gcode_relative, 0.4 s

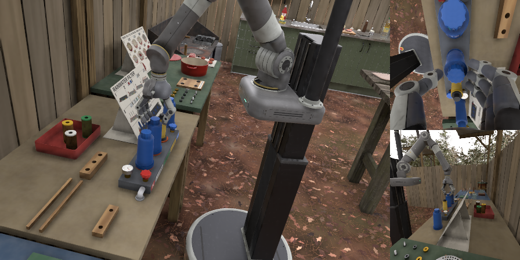R 511 24 208, 0 -1 -100, 94 -33 0, 56, tips 0 -41 175, 30 38 178, 0 39 178, -30 38 178. Base. Camera 476 1195 813, -10 -87 -48, -99 5 12

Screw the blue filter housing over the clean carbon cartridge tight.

G91 G1 X0.4 Y-1.6 Z0.1 A0.3 B0.0 C47.6 S56.6
